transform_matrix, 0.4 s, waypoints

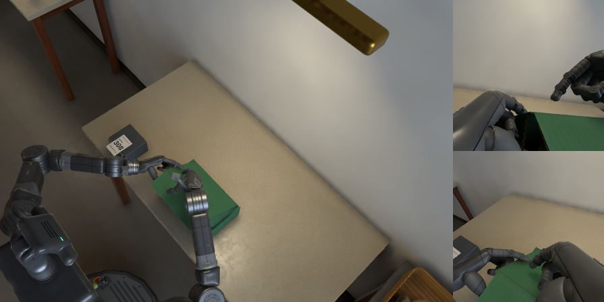R 516 57 210, -31 58 -75, 94 32 -13, 56, tips 15 -2 125, 15 95 126, 6 43 74, -10 40 66, -22 39 60. L 535 111 138, 31 -81 -50, -93 -15 -34, 56, tips 15 2 124, 15 -96 126, 6 -44 74, -10 -40 66, -21 -39 60. Base. Camera 169 -503 1568, 36 35 -86, 75 -65 6
right matrix: -0.165 0.937 -0.308 0.516 0.746 0.322 0.583 0.057 0.645 -0.133 -0.752 0.210; gripper: 0.056; thumb: 0.015 -0.002 0.125; index: 0.015 0.095 0.126; middle: 0.006 0.043 0.074; ring: -0.010 0.040 0.066; little: -0.022 0.039 0.060
left matrix: -0.200 -0.929 0.311 0.535 -0.567 -0.149 -0.810 0.111 0.799 -0.338 -0.497 0.138; gripper: 0.056; thumb: 0.015 0.002 0.124; index: 0.015 -0.096 0.126; middle: 0.006 -0.044 0.074; ring: -0.010 -0.040 0.066; little: -0.021 -0.039 0.060
base: 0.000 0.000 0.000

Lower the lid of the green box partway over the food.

right matrix: -0.165 0.936 -0.310 0.516 0.747 0.324 0.581 0.055 0.644 -0.136 -0.753 0.209; middle: 0.006 0.044 0.075; little: -0.021 0.039 0.060
left matrix: -0.199 -0.929 0.311 0.536 -0.568 -0.149 -0.809 0.111 0.798 -0.338 -0.498 0.138; gripper: 0.055; thumb: 0.015 0.001 0.124; index: 0.014 -0.094 0.126; middle: 0.006 -0.044 0.075
